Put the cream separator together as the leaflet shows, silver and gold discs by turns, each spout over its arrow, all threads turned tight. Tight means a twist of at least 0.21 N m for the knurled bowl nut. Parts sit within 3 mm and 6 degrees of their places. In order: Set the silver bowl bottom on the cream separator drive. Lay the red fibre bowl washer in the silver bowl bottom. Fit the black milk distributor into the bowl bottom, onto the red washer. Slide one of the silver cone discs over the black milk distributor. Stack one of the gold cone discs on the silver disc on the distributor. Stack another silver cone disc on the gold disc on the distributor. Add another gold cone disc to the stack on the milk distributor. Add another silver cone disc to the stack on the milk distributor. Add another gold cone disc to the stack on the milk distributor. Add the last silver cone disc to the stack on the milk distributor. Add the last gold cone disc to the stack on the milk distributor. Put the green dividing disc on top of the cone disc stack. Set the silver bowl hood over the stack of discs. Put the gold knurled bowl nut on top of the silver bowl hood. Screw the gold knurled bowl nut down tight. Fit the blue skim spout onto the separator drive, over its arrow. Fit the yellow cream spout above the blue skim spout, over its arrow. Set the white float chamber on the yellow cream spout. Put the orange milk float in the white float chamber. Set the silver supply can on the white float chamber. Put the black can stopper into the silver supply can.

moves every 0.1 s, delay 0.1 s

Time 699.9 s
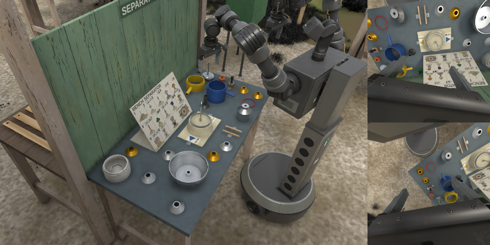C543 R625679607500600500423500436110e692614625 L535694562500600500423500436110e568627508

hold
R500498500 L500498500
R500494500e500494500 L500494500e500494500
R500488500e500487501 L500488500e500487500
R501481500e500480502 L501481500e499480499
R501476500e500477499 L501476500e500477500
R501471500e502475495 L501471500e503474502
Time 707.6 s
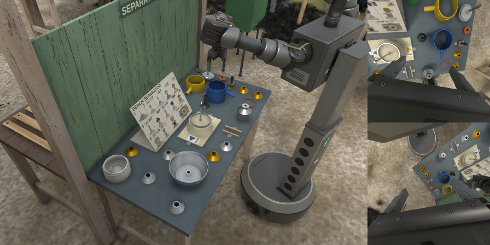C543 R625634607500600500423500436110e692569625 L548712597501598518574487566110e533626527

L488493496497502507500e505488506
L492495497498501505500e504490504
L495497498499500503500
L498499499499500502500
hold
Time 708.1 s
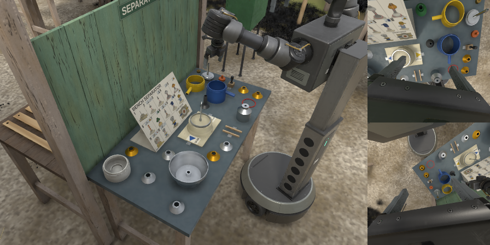C543 R625634607500600500423500436110e692569625 L543709595490599514577499564110e535620530

hold
hold
B500500504
B500500510
B500500519
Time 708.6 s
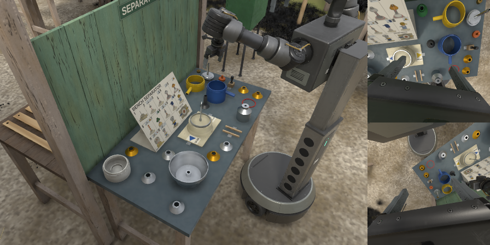C543 R625634607500600500423500436110e692569625 L543709594489599513577500564110e536620530

B500500527
B500500535
R499500498 L500500498 B500500541
B500500548
B500500554
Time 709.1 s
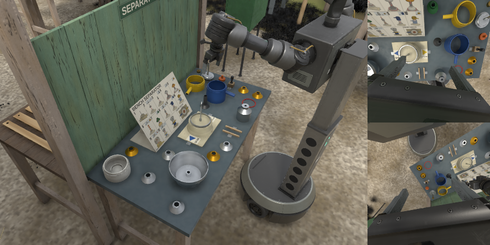C543 R620634601500600500430500428110e685569626 L539709580487599512570500572110e539620515

B500500560
L500499499 B500500566
B500500572
B500500575
B500500579
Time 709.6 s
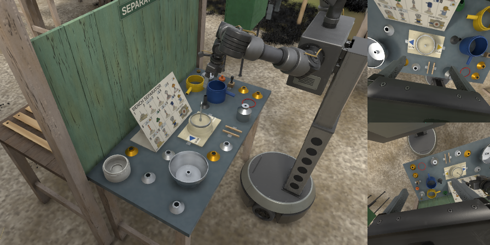C543 R611634585500600500448500415110e669569624 L537709547485599509552500585110e551620484

L501500499 B500500581
B500500585
B500500587
R501499499 B500500589
B500500588
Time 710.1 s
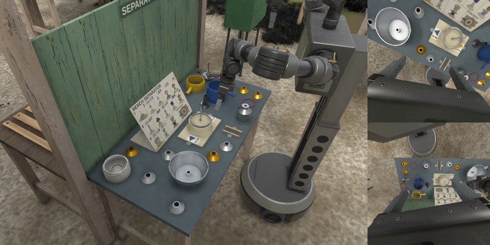C543 R605634563500600500475500403110e649569616 L546709504483599504525500597110e578620447

B500500588
B500500588
B500500585
B500500583
B500500579
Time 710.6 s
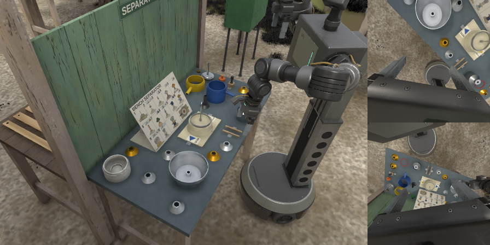C543 R607633537500600500507500400110e632569602 L568709463483599499493500600110e616620420

R500500501 B500500575
B500500571
B500500566
B500500561
L499500501 B500500556
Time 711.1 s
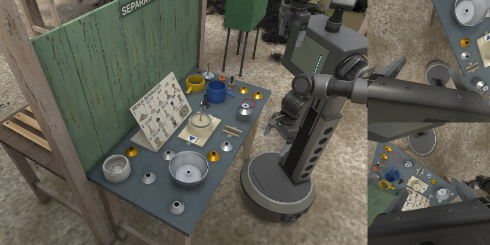C543 R614634517500600500533500406110e621569587 L597709436484599494467500594110e654620407

R500500501 L499500501 B500500549
B500500541
B500500534
L499499501 B500500527
B500500520
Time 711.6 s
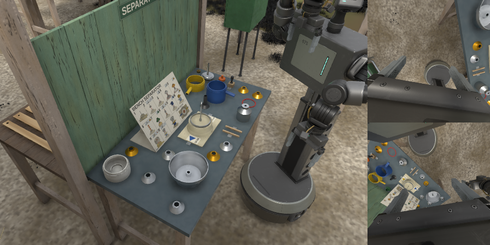C543 R621634506500600500548500412110e616569576 L618709423485598492452500588110e679620404

R499500501 L499499501 B500500512
R499500501 L498500501 B501500505
B508500500
B520500499
B533500499
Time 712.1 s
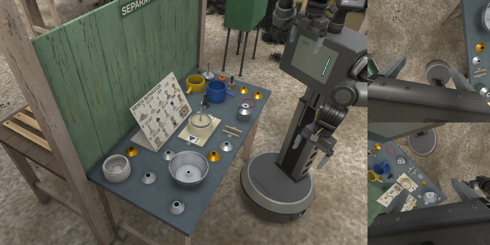C543 R623633504500600500552500414110e614569573 L622709420485598491448500586110e684620403

B545500500
B554500500
B561500500
R499500500 B565500500
B567500500
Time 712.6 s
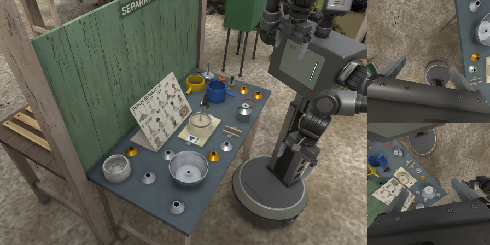C543 R601634491500600500552500414110e594569560 L601709408485598491448500586110e664620391

B566500500
B563500500
L500500500 B557500500
B550500500
B538500500
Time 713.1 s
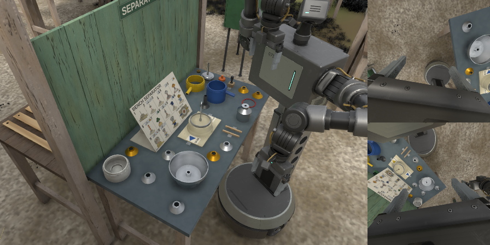C543 R573634474500600500552500414110e565569544 L572709391486599491448500586110e635620374

B526500500
B513500499
B503500497
B499500490
B499500480
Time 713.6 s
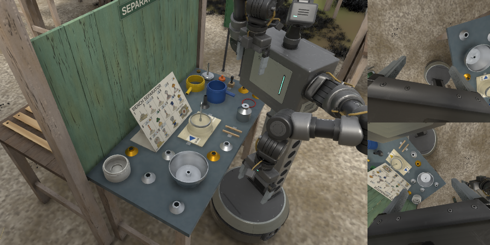C543 R562634468500600500551500414110e555569537 L562709385486599491449500586110e625620368

B500500470
L496501500 B500500461
B500500452
R499500502 L498500502 B500500444
B500500438
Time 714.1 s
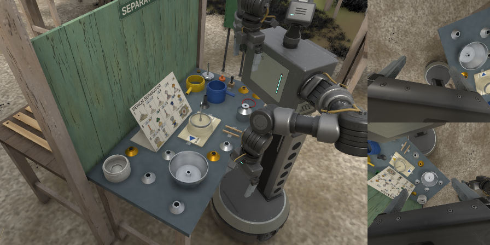C543 R557634475500600500541500409110e558569545 L547709393484599493459500591110e608620369

B500500432
B500500425
L499500500 B500500420
R498500501 L499500500500501500500 B500500418
B500500417
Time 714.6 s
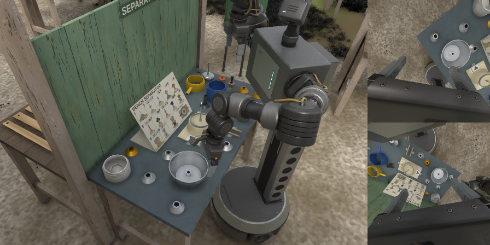C543 R549634494500600500517500401110e567569561 L518709416483599497483500599110e570620378

L501499501 B500500414
B500500415
B500500416
B500500417
B500500420
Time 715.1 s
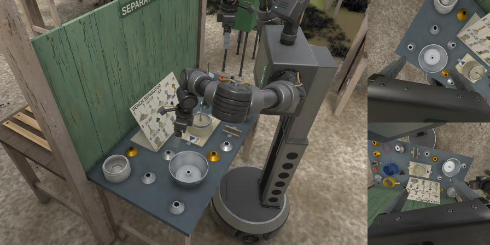C543 R545634518500600500487500401110e582569577 L493709453483599502514500599110e531620401

B500500425
B500500430
B500500435
B500500443
L500500499 B500500452
